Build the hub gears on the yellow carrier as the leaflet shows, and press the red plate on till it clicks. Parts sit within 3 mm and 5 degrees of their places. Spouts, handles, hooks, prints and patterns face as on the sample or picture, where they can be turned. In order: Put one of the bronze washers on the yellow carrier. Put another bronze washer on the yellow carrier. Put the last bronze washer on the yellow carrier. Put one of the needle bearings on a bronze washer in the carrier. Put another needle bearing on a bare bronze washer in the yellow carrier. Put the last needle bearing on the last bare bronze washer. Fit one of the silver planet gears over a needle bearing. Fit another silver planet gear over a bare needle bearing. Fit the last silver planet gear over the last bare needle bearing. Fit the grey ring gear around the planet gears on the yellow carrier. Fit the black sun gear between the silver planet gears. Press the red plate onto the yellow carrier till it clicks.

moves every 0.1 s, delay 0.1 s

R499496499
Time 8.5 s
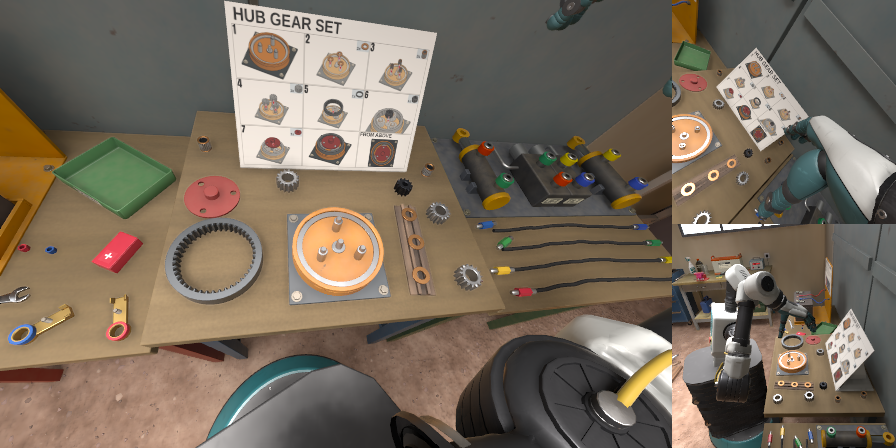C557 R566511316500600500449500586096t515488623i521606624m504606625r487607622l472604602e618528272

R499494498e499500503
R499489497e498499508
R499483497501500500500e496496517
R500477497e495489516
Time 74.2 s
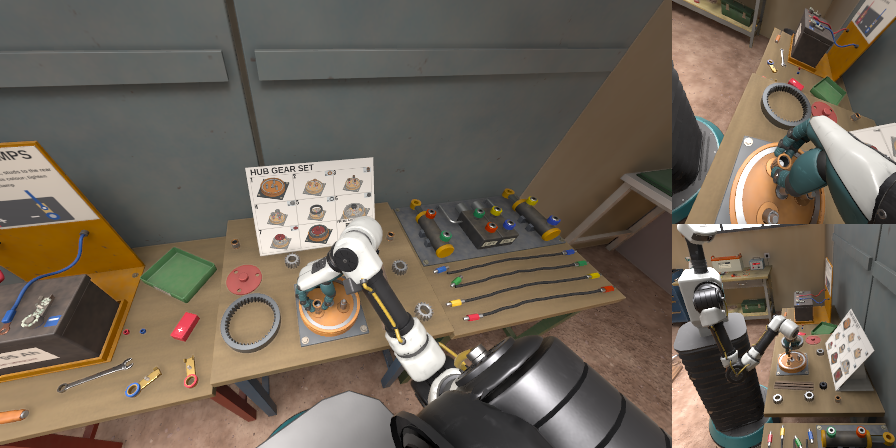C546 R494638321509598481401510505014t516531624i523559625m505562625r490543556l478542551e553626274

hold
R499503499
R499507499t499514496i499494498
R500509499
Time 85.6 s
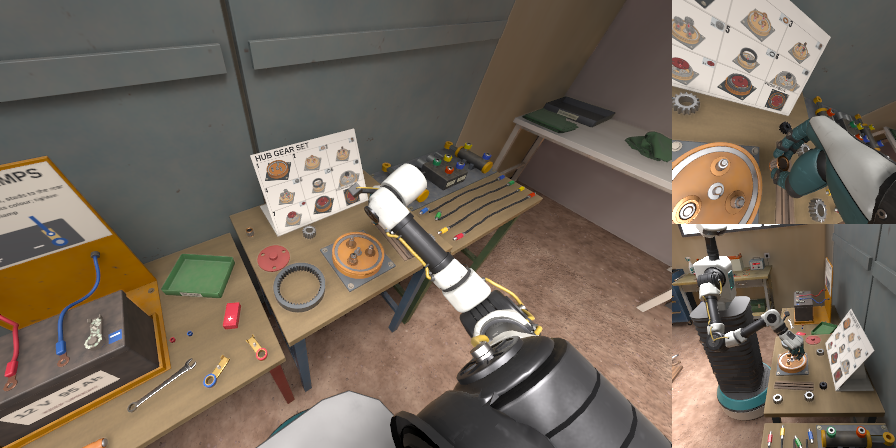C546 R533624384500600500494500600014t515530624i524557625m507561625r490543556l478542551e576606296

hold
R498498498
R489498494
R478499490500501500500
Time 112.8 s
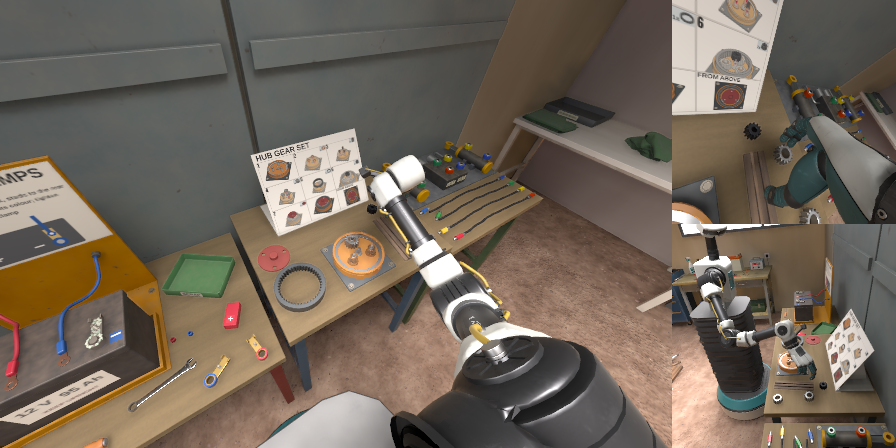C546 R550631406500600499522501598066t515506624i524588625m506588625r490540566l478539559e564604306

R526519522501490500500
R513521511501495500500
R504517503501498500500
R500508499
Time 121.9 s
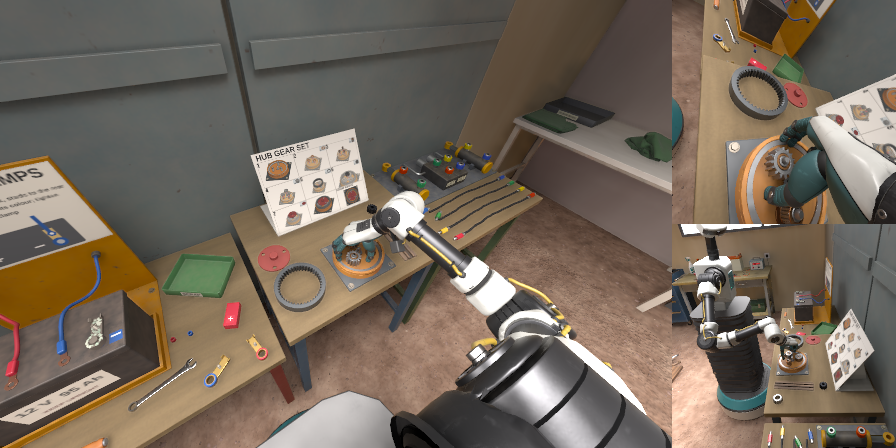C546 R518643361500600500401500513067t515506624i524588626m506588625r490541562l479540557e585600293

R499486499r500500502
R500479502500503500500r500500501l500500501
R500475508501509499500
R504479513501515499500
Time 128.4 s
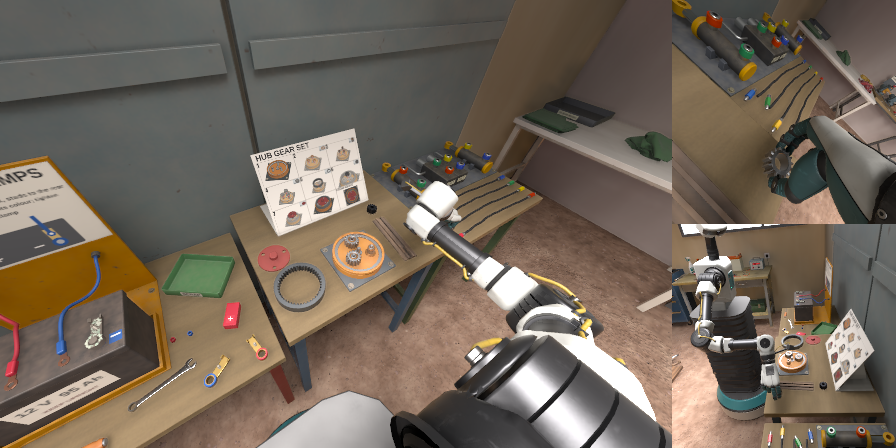C546 R582641387500600500576500565036t515519624i524569625m507570625r490541558l479541553e591594293

R489481501
R477476499499496499500
R465478495499494499500t503529492r500501499
R456484490499491499500
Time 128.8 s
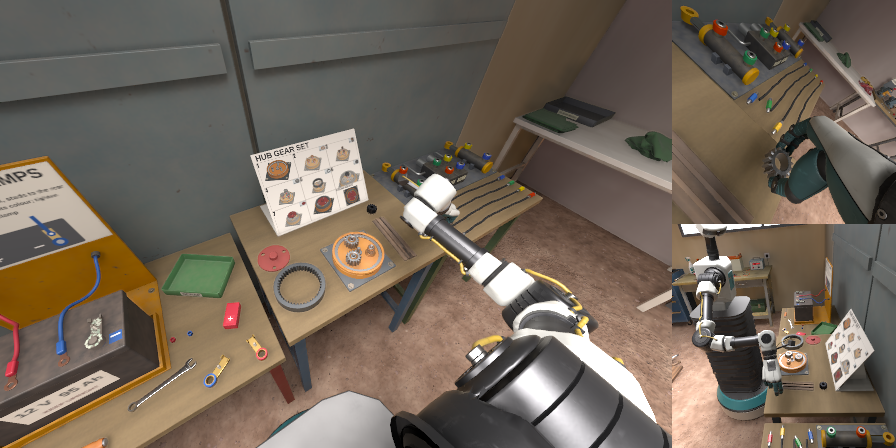C546 R577635387500600499574500567036t515519624i524569625m507570625r490542557l478542551e589595295

R453491487499489500500
R451493484500487501500
R451490483501486502500
R453489480502485501500
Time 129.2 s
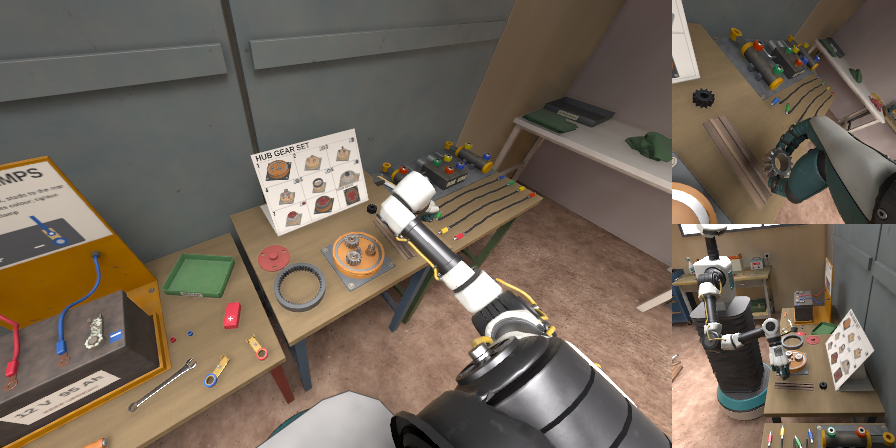C546 R559631383501600498563501577036t515519624i524569625m507570625r490542556l478542551e579604294

R455490478501484501500
R458494476500484501500
R462499477500486501500
R472507482500490500500
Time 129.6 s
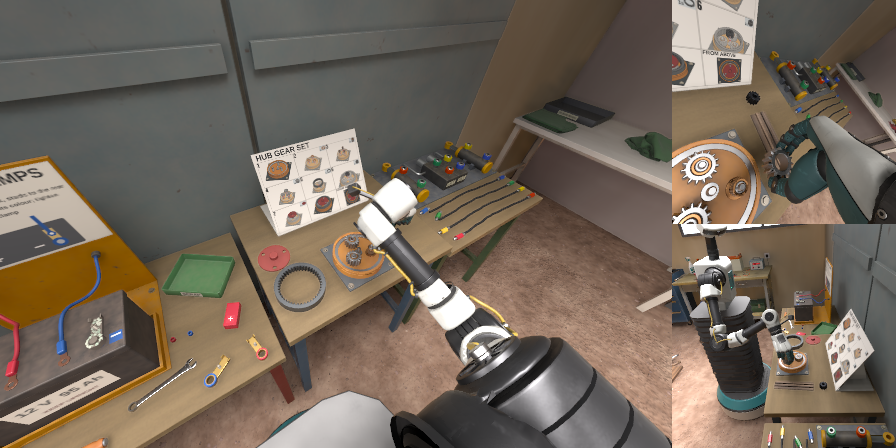C546 R540628375500600500545500589036t515519624i524569625m507570625r490542556l478542551e568614290

R484510489500495500500
R493508494500498500500
hold
hold
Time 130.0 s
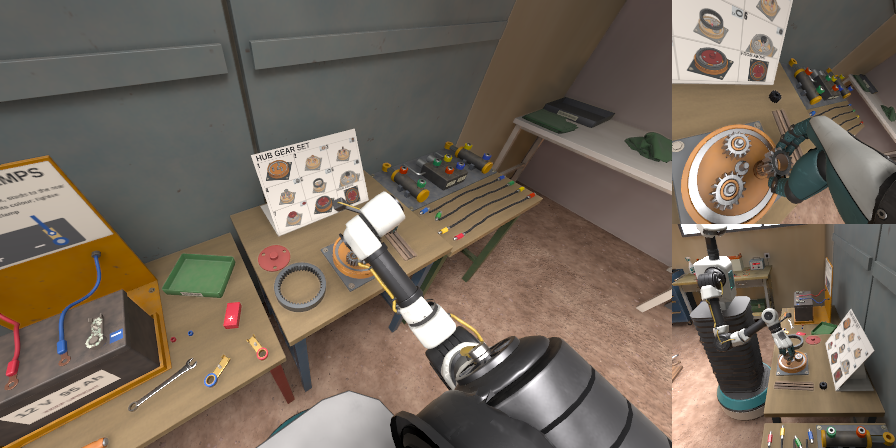C546 R532632370500600500536500593036t515519624i524569625m507570625r490542556l478542551e561620284

hold
hold
R499502499
R499506499
R499508499
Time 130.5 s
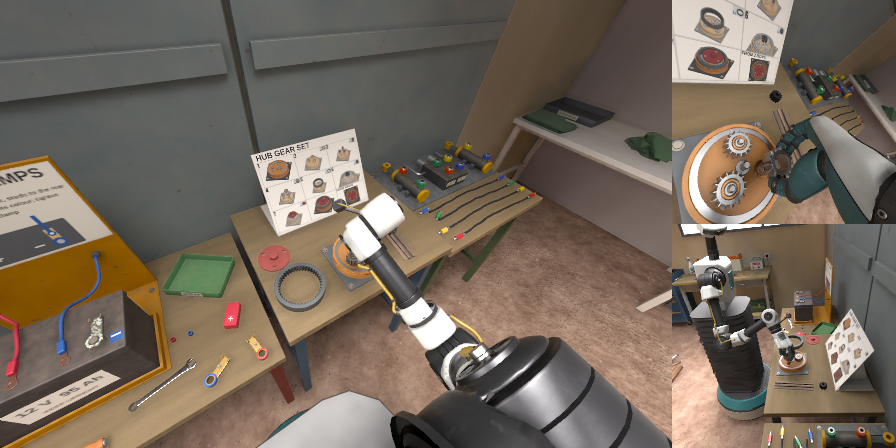C546 R532633370500600500536500593036t515519624i524569625m507570625r490542556l478542551e560620284

R499505499
R500504499
R501503499
R500502499
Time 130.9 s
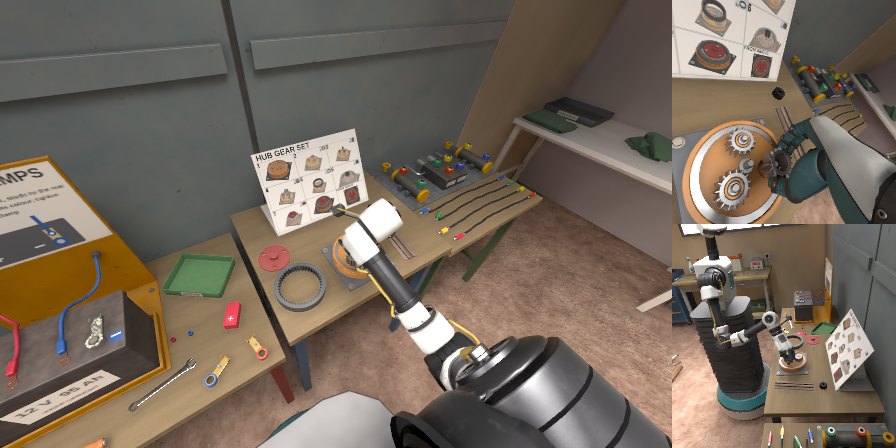C546 R532636370500600500536500593036t515519624i524569625m507570625r490542556l478542551e560621282

R499501499
hold
hold
hold
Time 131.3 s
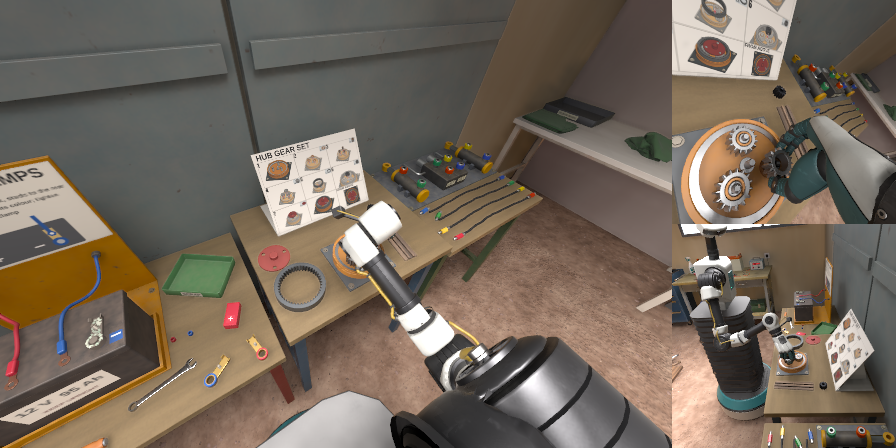C546 R532638370500600500536500593036t515519624i524569625m507570625r490542556l478542551e560621282

R500502499
R500505499
R499507499
R499507499
R499505499
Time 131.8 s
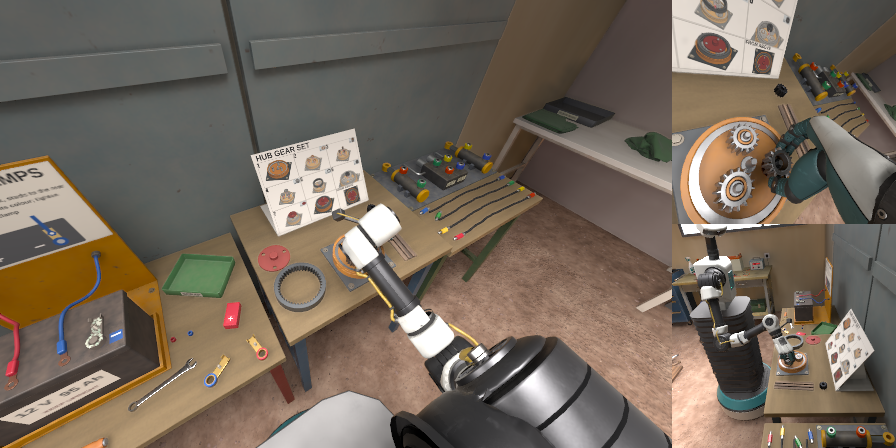C546 R532640370500600500536500593036t515519624i524569625m507570625r490542556l478542551e560622280

R500502499
hold
hold
hold
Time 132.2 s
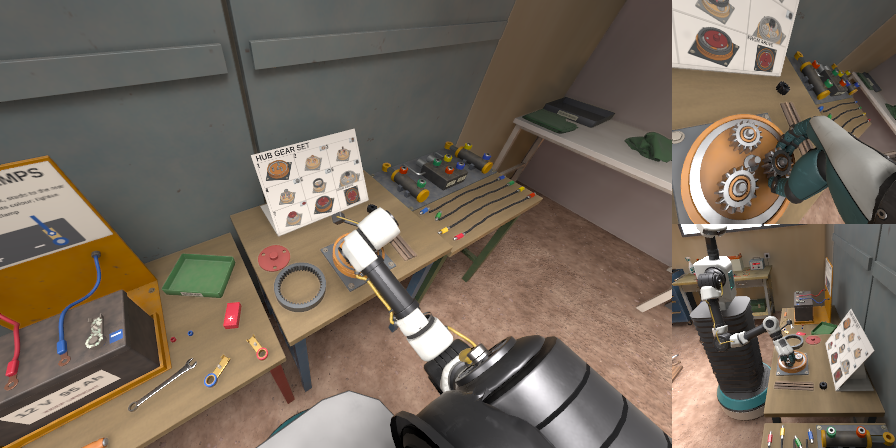C546 R532643370500600500536500593036t515519624i524569625m507570625r490542556l478542551e559622279

R499498499t503526493i498487496m499488495r500501500
Rt501512498i499494499m500494498
Rt500499500i500501500m500501500r500499500
Rt500498500i500503500m501503500r500499500
Rt500496500i500504500m500504500
Rt500491500i500512500m500511500r500499502l500499501
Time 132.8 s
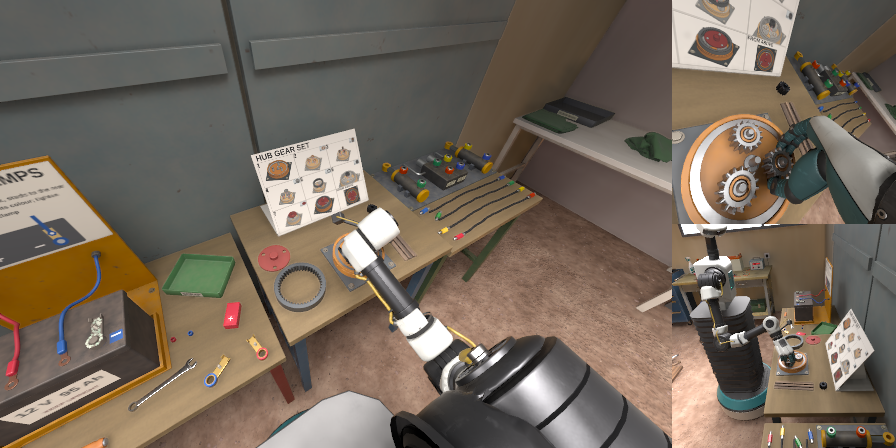C546 R532643370500600500536500593039t515517625i524571626m506572625r490542556l478542551e559622280

Rt500492500r500499506l501498505
R500499499t500497500i500507500m500506500r500499506l500499504
Rt500501500l500499503
R500493499i500499500r500500502l500500502
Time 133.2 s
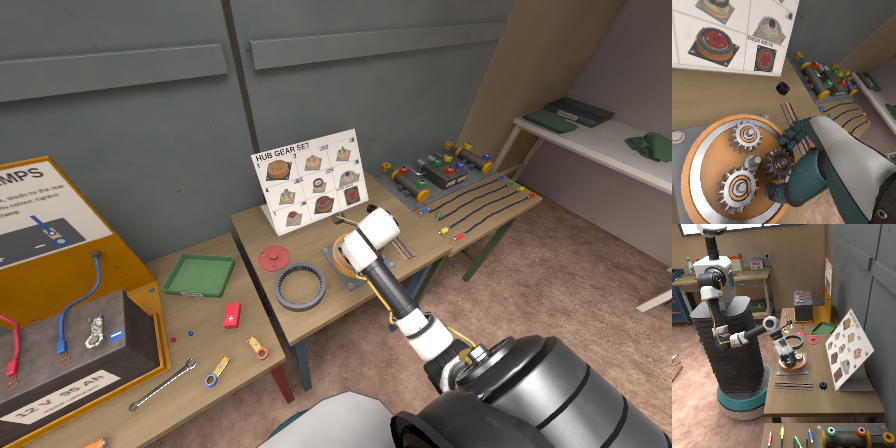C546 R532642370500600500536500593058t515509625i524582626m506582625r490541561l479540555e559622280

R499484499r500500502
R495475497500496500500t500501500r500500502
R489470494500490500500r500500502l500500502
R483475491501485500500r500500502
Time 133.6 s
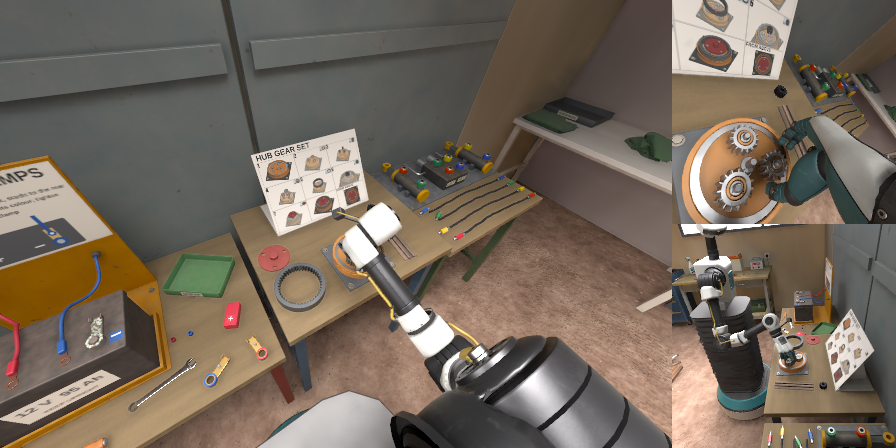C546 R532637369500600500534500594055t515511625i524582626m506582625r490541564l478540556e560621282

R479484490501482500500
R477492489501480500500l501500501
R477496489501480500500l501500501
R477498489500480500500
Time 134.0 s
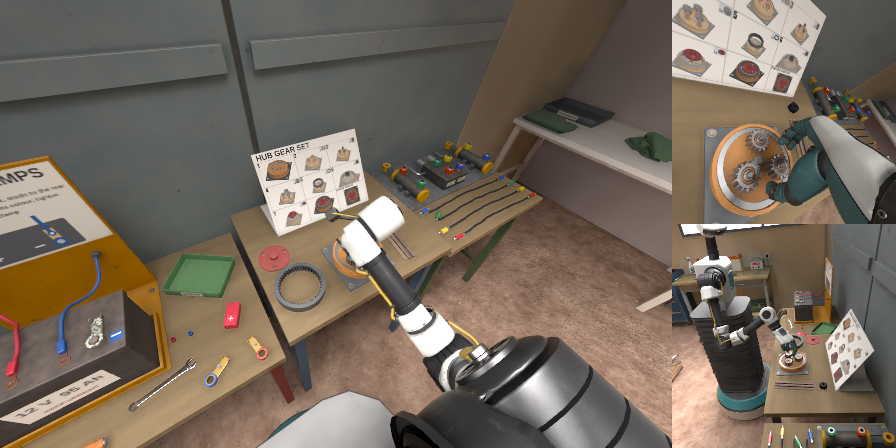C546 R524630366500600501511499599055t515512625i524582626m506582625r490541566l478540558e559621282

R478499489500480500500l500499501
R477499489501480500500
R477500489501480500500
R477499489501480501500
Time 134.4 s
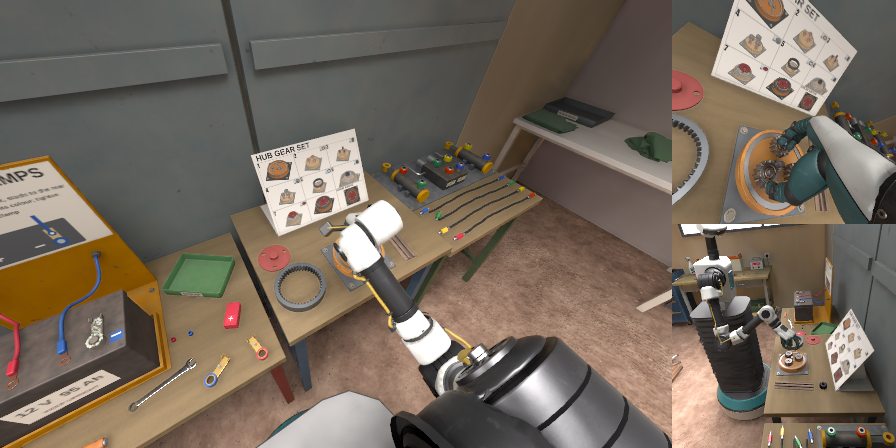C546 R515631362500600502482498598055t515512625i524582626m506582625r490540566l479539559e556623279

R478498489501480501500
R478499489500480501500
R478499489500480500500
R478499489501481501500
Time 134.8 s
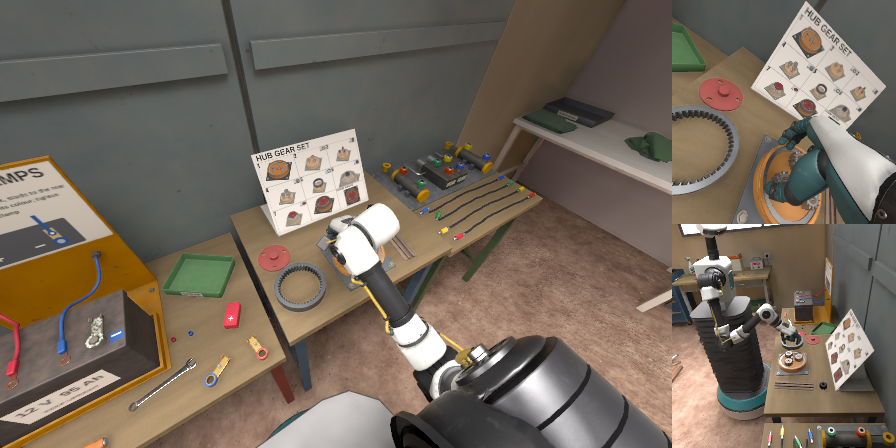C546 R507631358499600503458497591055t515512625i524582626m506582625r490540566l478539559e554624277

R477499489501480501500
R477499489500480501500
R478499490500480500500
R478499490500481500500
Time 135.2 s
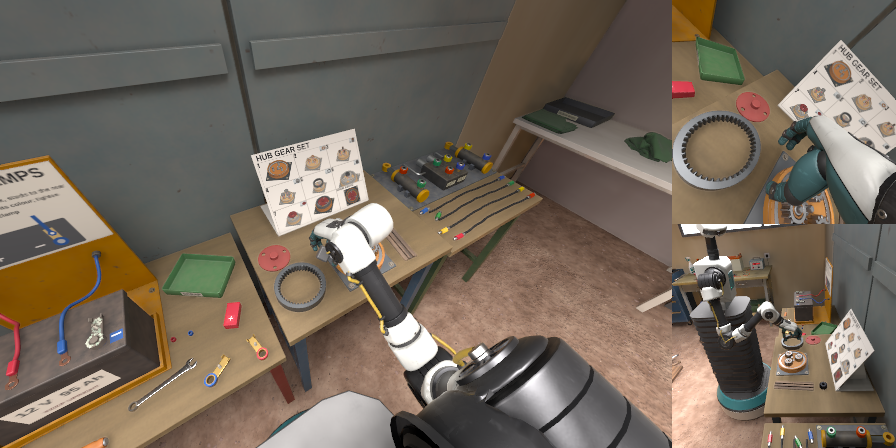C546 R498631354498600503434496575055t515512625i524582626m506582625r490540566l478539559e549625278

R477499489500481501500
R478499489500481501500
R478499489501480501500
R478499489501480501500
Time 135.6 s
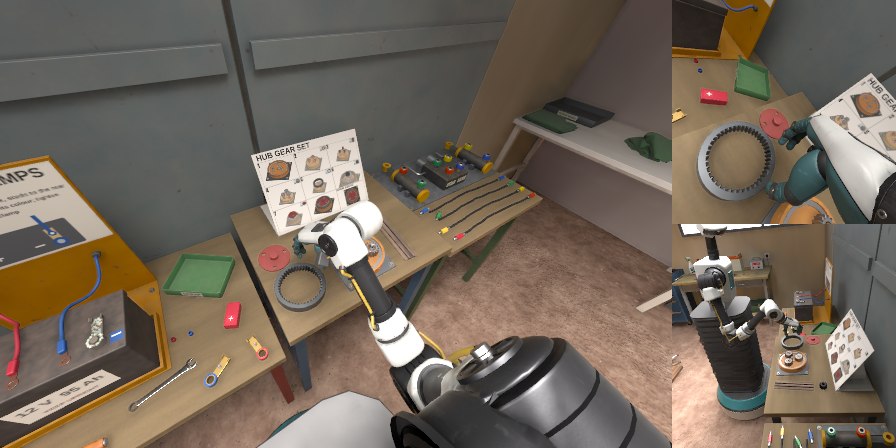C546 R489631350497600502416496554055t515512625i524582626m506582625r490540566l478539559e543626279

R478499489500480501500
R478499489500480501500
R478499490500480501500
R478500490500480501500
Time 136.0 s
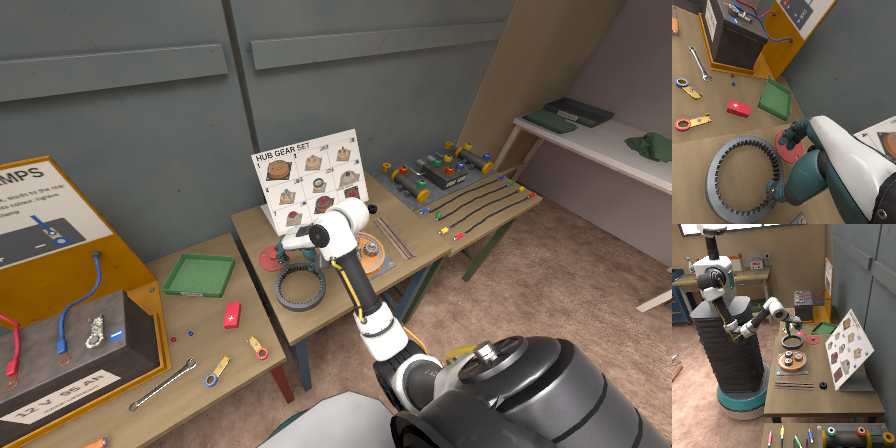C546 R479632346495600502403494524055t515512625i524582626m506582625r490540566l478539559e535625281

R478502489500480501500
R478506489500481501500
R479511490500482501500
R483517491500485500500
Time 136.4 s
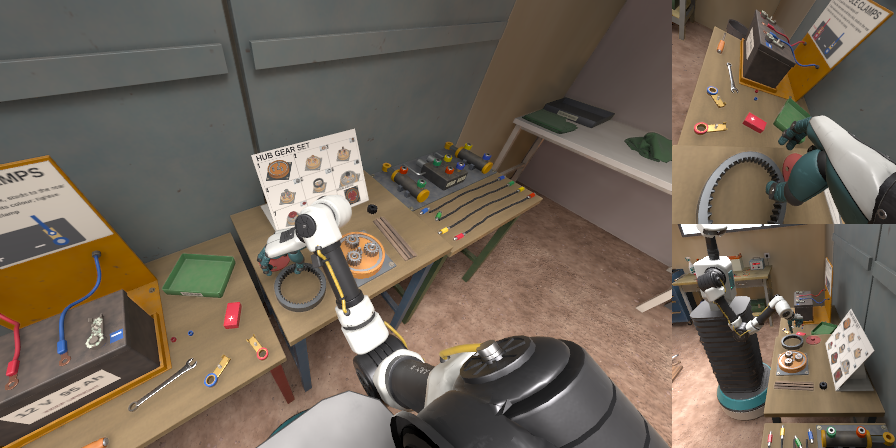C546 R470633342493600500400493496055t515512625i524582626m506582625r490540566l478539559e525624282

R489521494500491500500
R495516497500496500500
R499507498
hold
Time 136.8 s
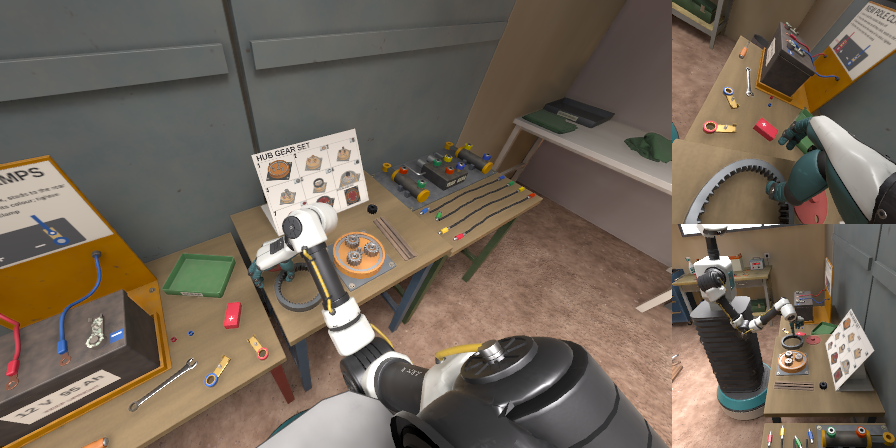C546 R465641340493600499402493481055t515512625i524582626m506582625r490540566l478539559e521624281

hold
hold
R500504500500502500500t500505500i500495500m500495500
R500510501500503500500
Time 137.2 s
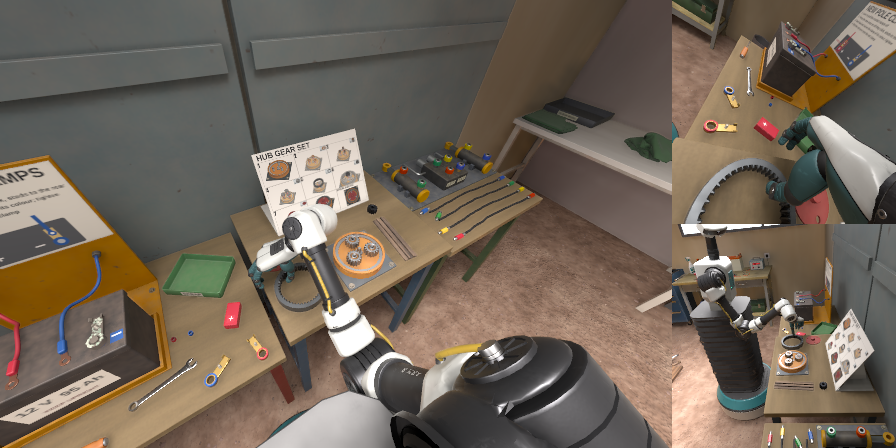C546 R465641340493600499402493481055t515512625i524581626m506582625r490540566l478539559e521624281

R501516501500504500500i500495500m500495500
R500517500t500504500i500494500m500495500
R500516499t500504500i500494500m500495500
R500513499t500504500i500494500m500495500
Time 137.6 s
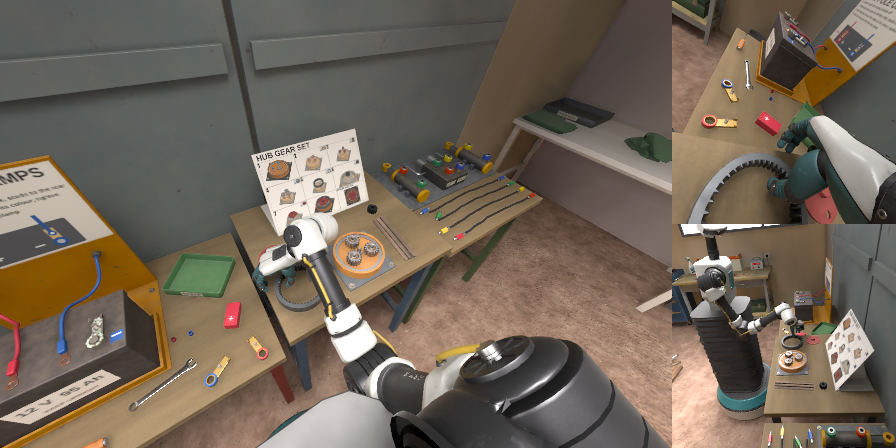C546 R465648340493600499401493485042t515517625i524574626m506575625r490540566l478539559e522625279

R500509499t500505500i500494500m500495500
R500505499t500505500i500494500m500495500
Rt500505500i500494500m500495500
Rt500505500i500493500m500495500
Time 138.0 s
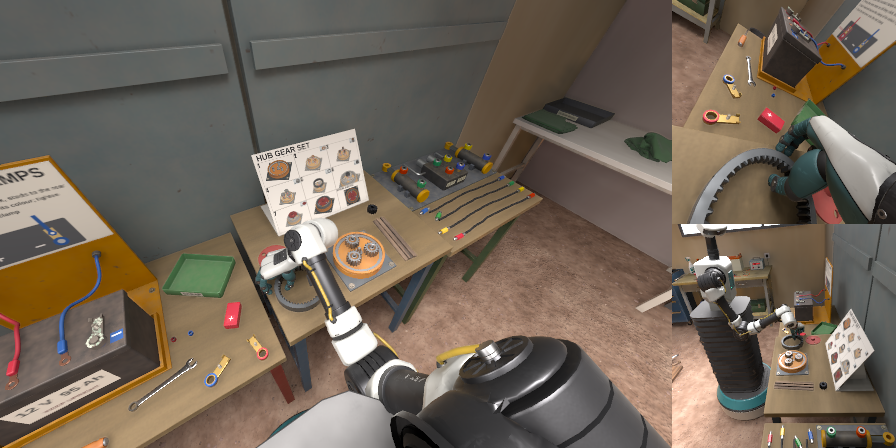C546 R465652340493600499401493485033t515521625i524568626m506570625r490540566l478539559e523625278

Rt500506500i500494500m500495500
Rt500507500i500493500m500495500
Rt500507500i500493500m500495500
Rt500508499i499498499m500495500
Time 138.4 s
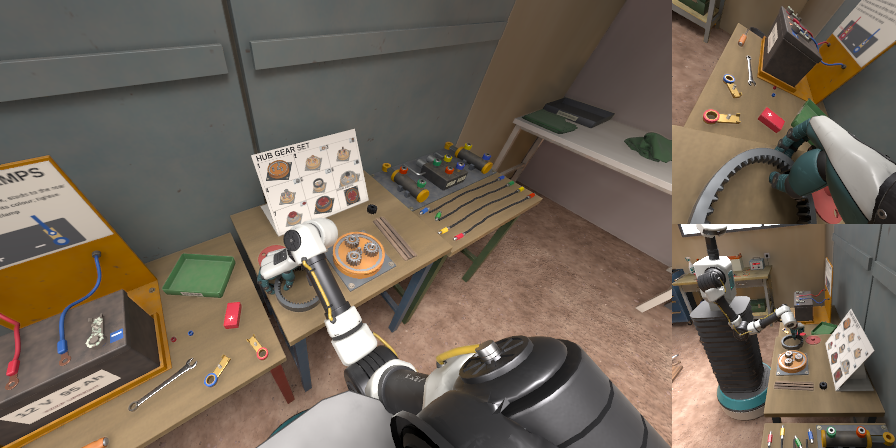C546 R465652341493600499401493485023t515524625i524561626m506564625r490540566l478539559e522625278

Rt500508499i499499499m500495500
Rt500507499m500495500
R500500499t500505500m500499500
Rt500504499i500497499m500497499
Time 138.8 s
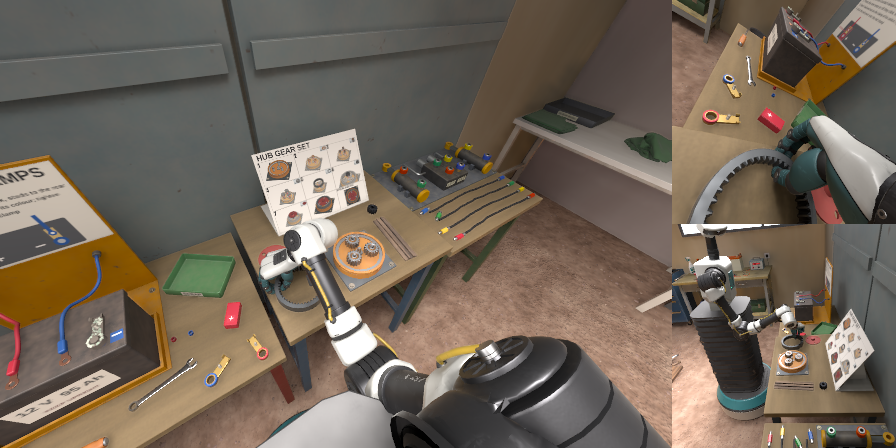C546 R465652340493600499401493485012t515532625i524559626m507559626r490540566l478539559e522625278

Rt501515495i499491497m499492496r500500498l500501498
Rt502525490i497486495m499486493r500500497l501500497
Rt503528488i497485494m499485492l501501497
Rt503528488i497485494m499485492r500500497l501501497
Rr500500497
Rl500500498
R500497499500500501500r500500497l500500498
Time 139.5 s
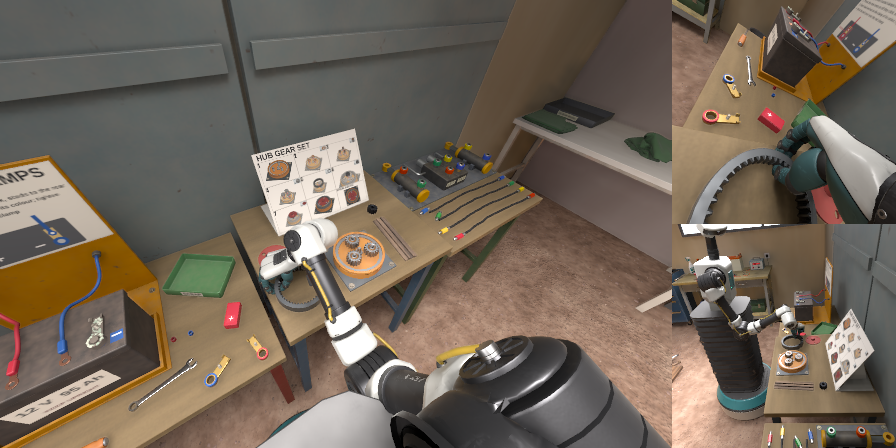C546 R465652340493600499401493485008t516535624i524557625m507558625r490541562l479540555e522625278

R501494499500500503500
R502490499499500505500r500501497l500501498
R503484499499501508500
R504479500499501510500
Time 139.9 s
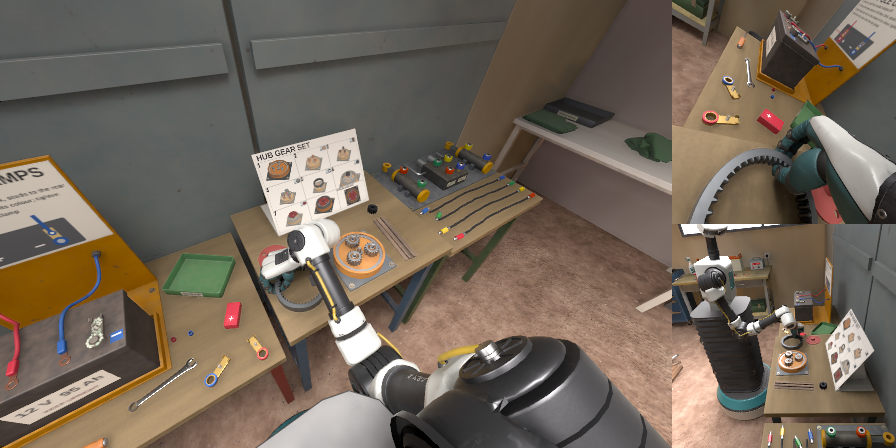C546 R466651340490599498402489486008t516535624i524557625m507558625r490541559l479540553e525625278

R507475500499500512500r499501498l500501499
R510473501498499514500
R512472501498500516500
R515472501498500518500
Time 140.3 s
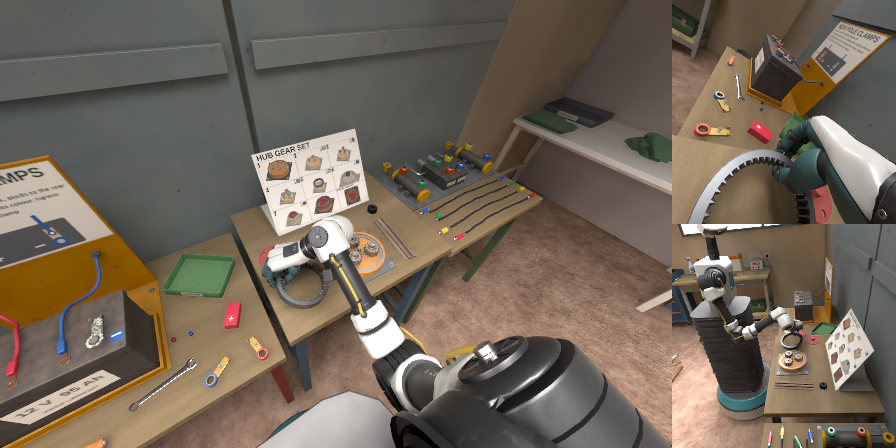C546 R468643341473596496405473486008t516534624i524557625m506557625r490542556l478542552e538625281

R518472501497500519500
R520474501497500519500
R521475502497500518500t503529487m499487494r500501499l500500499
R521479502497500516500
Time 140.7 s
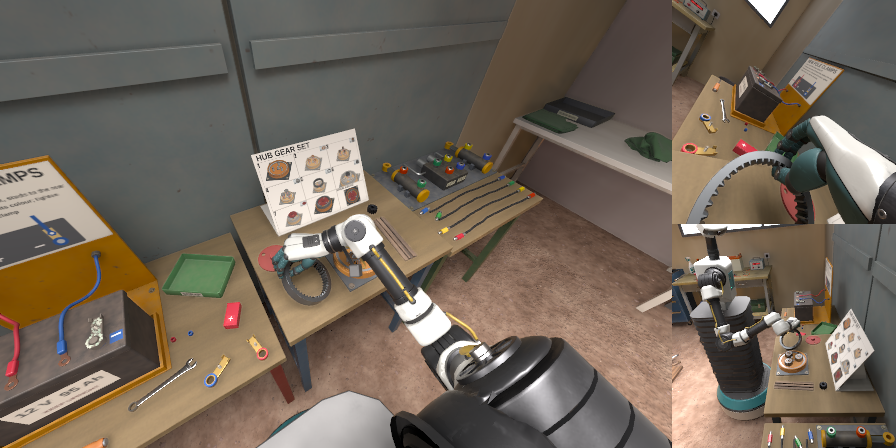C546 R473633341449586493415449488008t516533625i524556625m506556624r490542556l478542551e562619286

R519482503498500514500
R514482502499500510500i497489496m499489495
R509480501499500507500
R504479498
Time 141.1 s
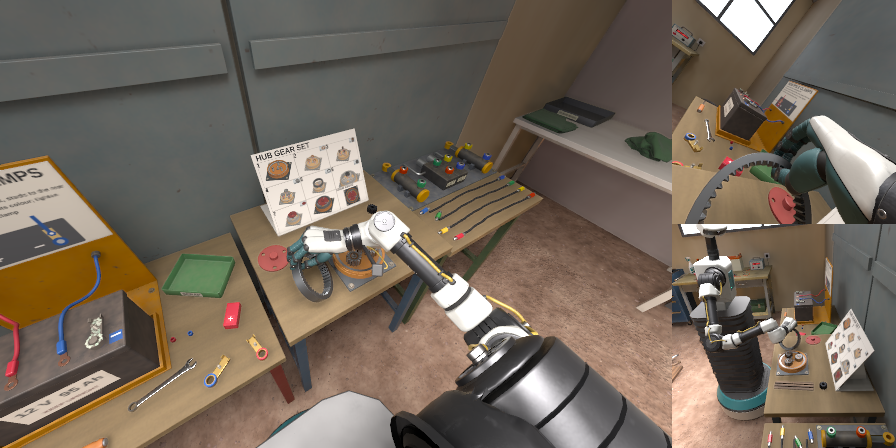C546 R480626342433574491427433489008t515531625i523554624m506554624r490543555l478542550e578608289

R500480498t503534486i499493497m499492497
R499484498
hold
hold
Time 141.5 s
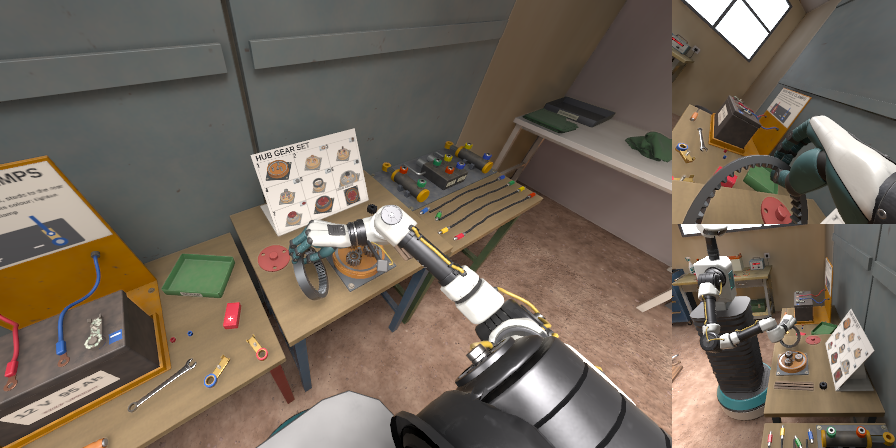C546 R481620342431571490429430490009t515528625i523552624m506553624r490543555l478542550e582605291

hold
R504487499m500494497
R507478501
R514468507
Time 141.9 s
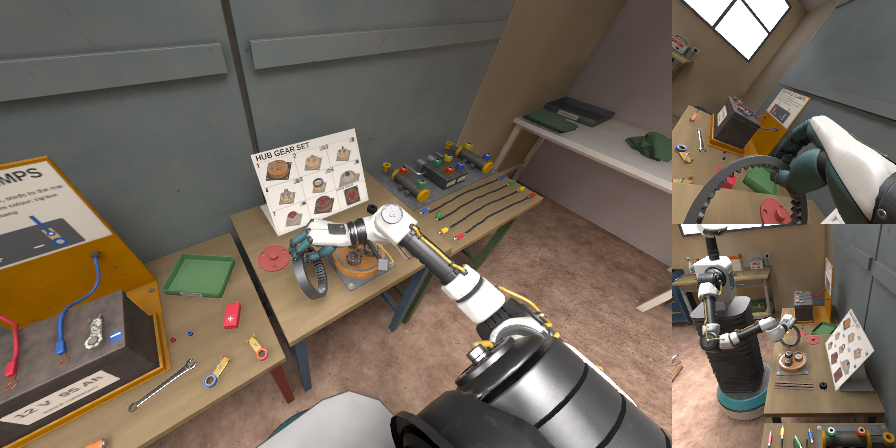C546 R481619342430571490430430490010t515528625i523552624m506553624r490543555l478542550e583604291

R522466515
R531472525
R539480531500500498500
R546483527500498498500
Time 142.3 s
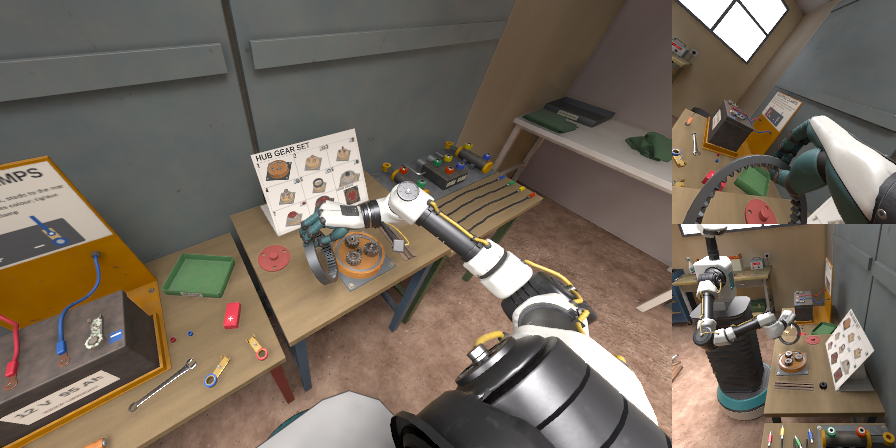C546 R488609347430571490430430490010t515528625i523553624m506554624r490543555l478542550e591590298

R551484519500496497500i499495498
R551486518501498498500
R549490522501501498500
R542496524500504498500
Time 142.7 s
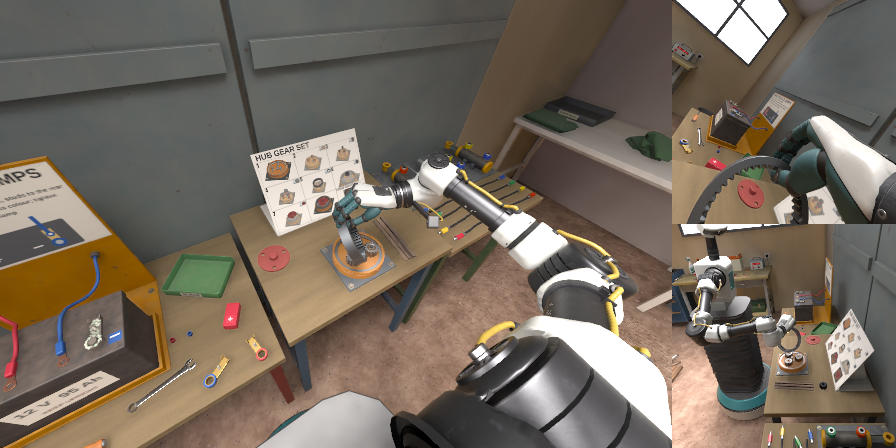C546 R507605357432572488429431488010t514529625i523552624m506554624r490543555l478542550e596576301

R534501521499505499500
R524506514500506499500
R514508505500506499500t503536485m499494498
R506504499
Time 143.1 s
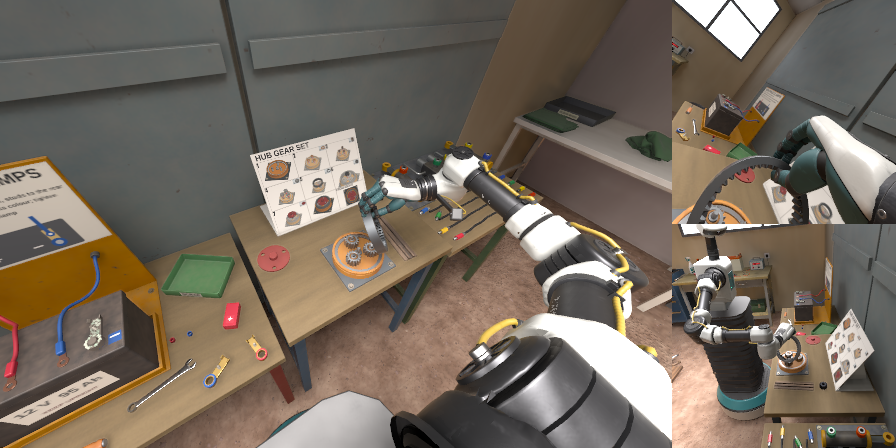C546 R524606368430572493429430493010t514529625i523553624m506554624r490543555l478542550e597573302

R502498497
hold
R501495498
hold
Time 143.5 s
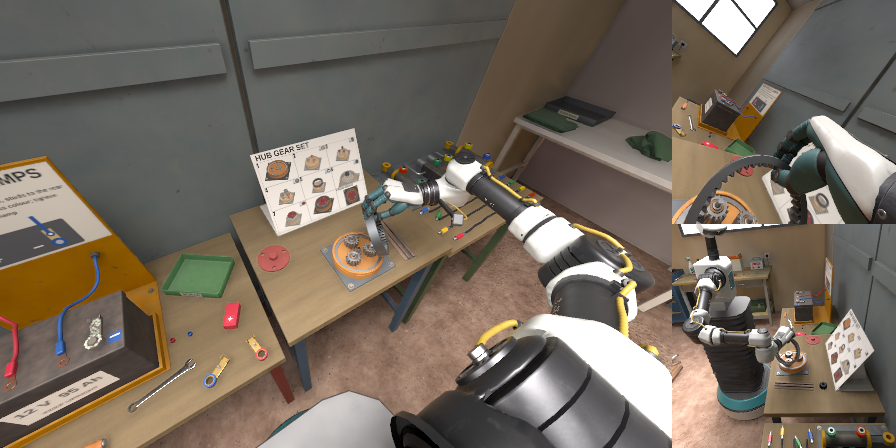C546 R525608369430571495429430495010t515529625i523553624m505554624r490543555l478542550e597573301

hold
hold
R500494497
hold
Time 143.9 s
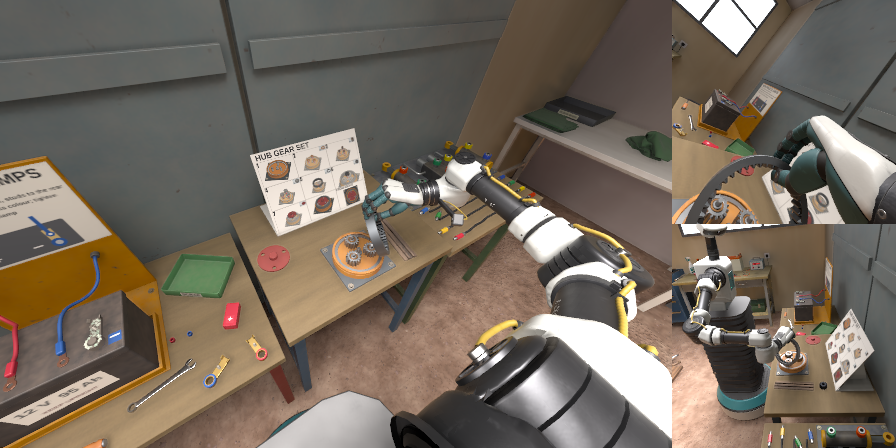C546 R525608369430571495429430495010t514529625i523553624m505554624r490543555l478542550e597573301

R500494497
hold
hold
hold
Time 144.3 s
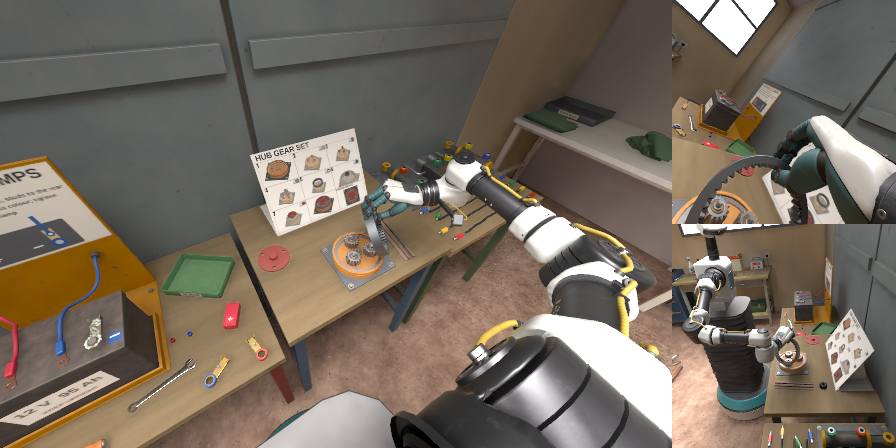C546 R525608368430571495429430495010t514529625i523553624m505554624r490543555l478542550e598573301

R502501498501501498500
R502508497501501497500
R498513497500501495500
R492513498500500493500
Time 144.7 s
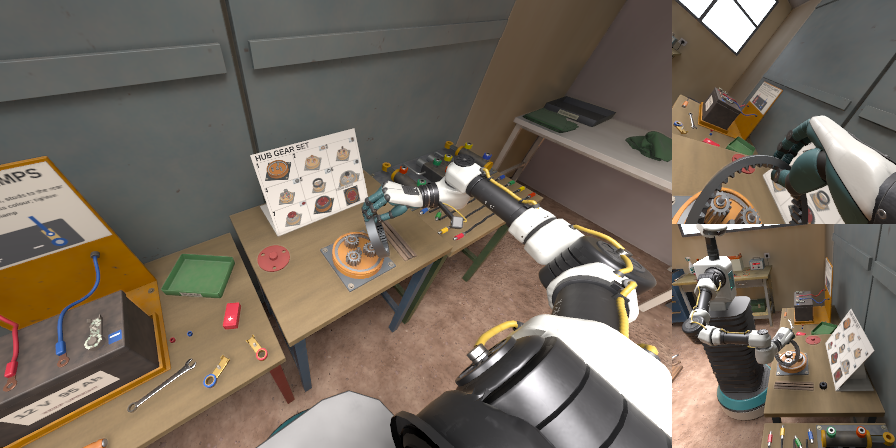C546 R525611368431572496428431496010t514529625i523553624m505554624r490543555l478542550e598573301

R484511497500500489500
R480510497500500486500
R478512498501500484500t503535484
R477515499501500483500
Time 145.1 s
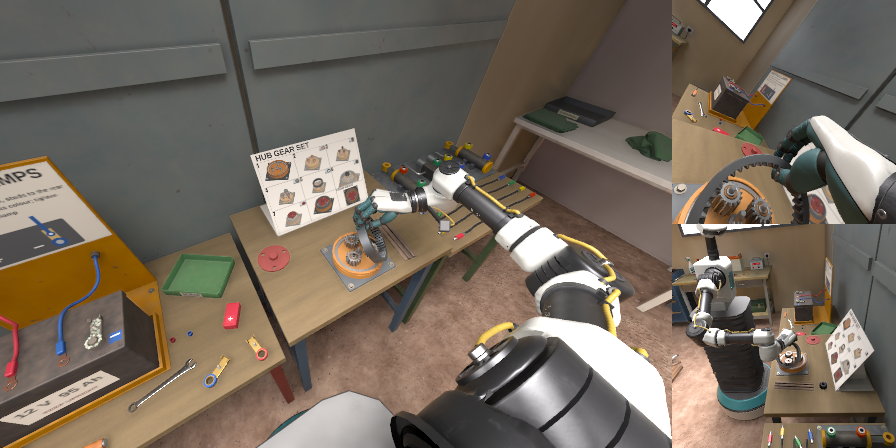C546 R521617368438578496422438496009t515531625i523554624m505555625r490543555l478542550e595579301

R480515499501501484500
R483514498500501486500i498490496m500490496
R487512498500501488500
R490510499501500490500
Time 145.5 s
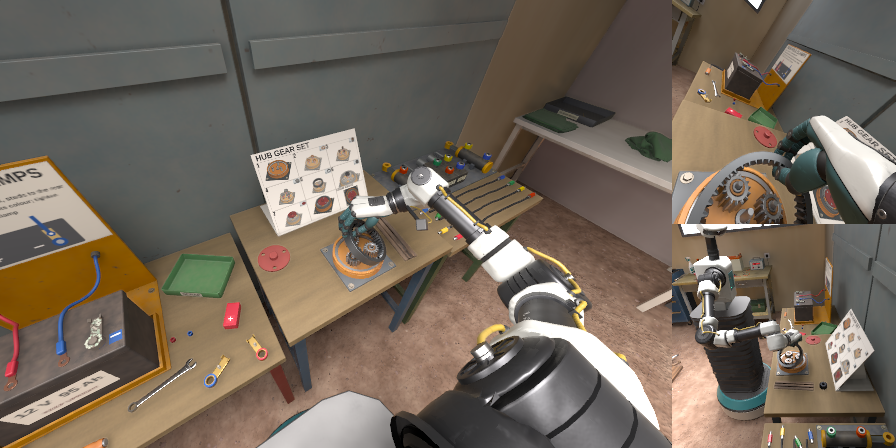C546 R512626368458591496409458496008t515534624i523557625m505557626r490543555l478542550e587590301

R493507499501500492500
R494504498500500494500
R497500498500500496500
Ri498488495m500488494
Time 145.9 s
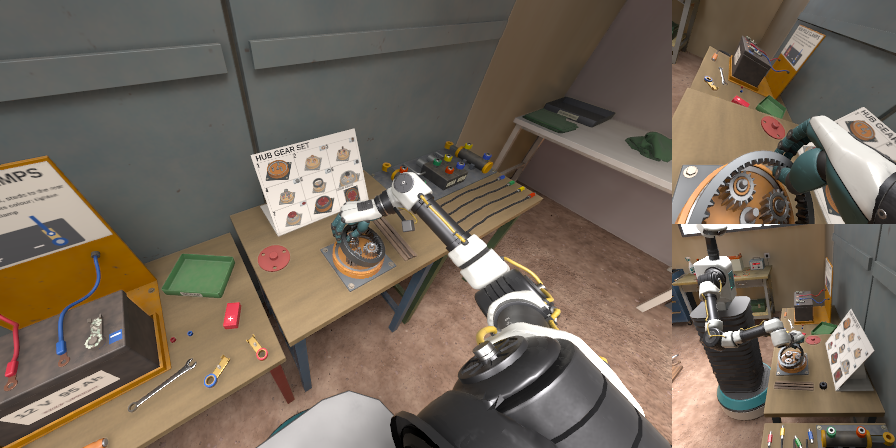C546 R509631368469595496405469497008t515534624i523557625m506558626r490543555l478542550e581597301

hold
hold
R499500498500500498500
R498504498500499495500
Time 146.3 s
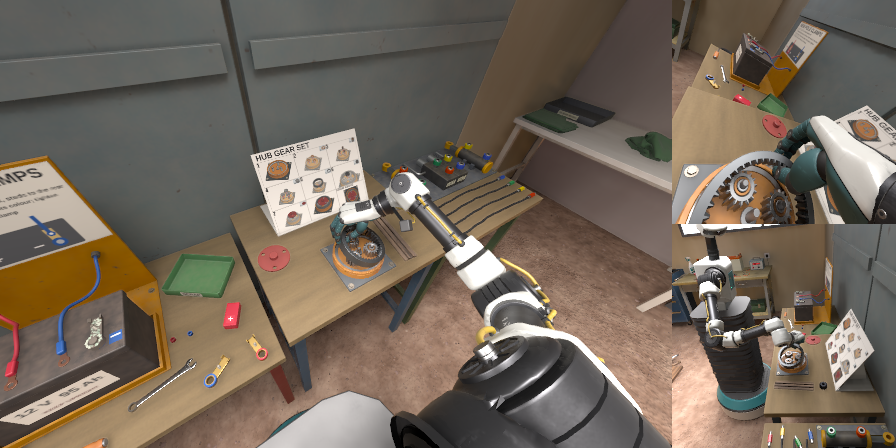C546 R509632368470595496405470497008t515534624i524557625m507558626r490543555l478542550e580597302

R496505498500499494500
R496504499500500494500
R497504498501500495500
R498503498501500496500
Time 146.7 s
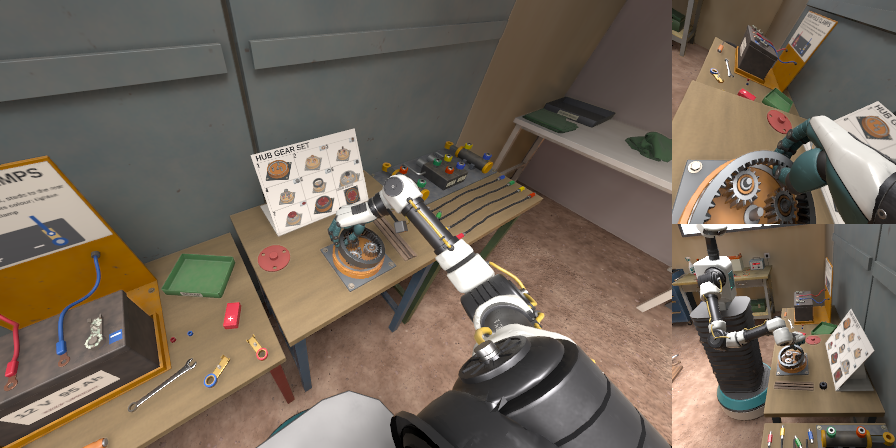C546 R508635368477597496403477496008t515534624i524557625m507558626r490543555l478542550e576601302

R499502499500500496500m498486493
R499501499500500497500
R499499499500500498500
hold
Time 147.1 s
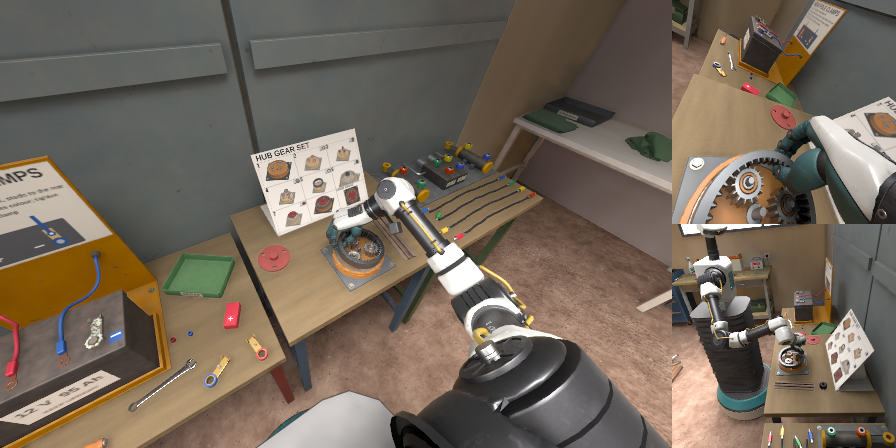C546 R508638368482598496402482496008t515535624i524558625m507558626r490543555l478542550e572603301

hold
hold
R499500499500500498500
R498504499500500495500t504529486
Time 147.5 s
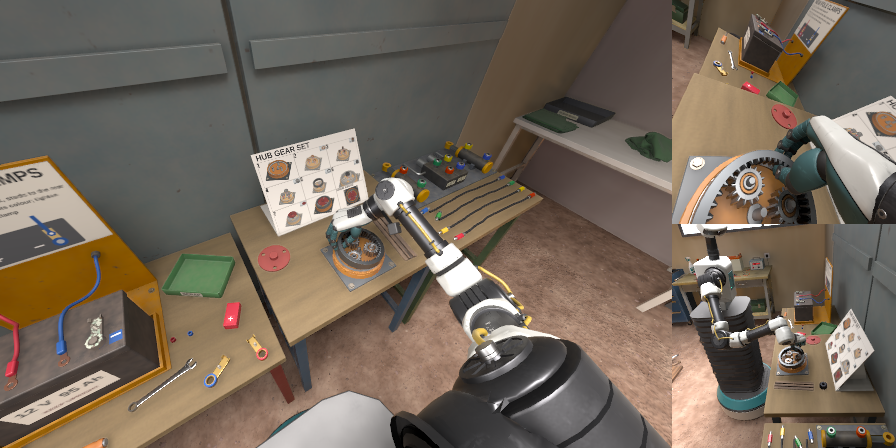C546 R508638368483598496402483496008t515535624i524558625m507558626r490543555l478542550e572604301

R498506499500500494500
R498505499501500494500
R499503499501500496500
R499501498500500497500
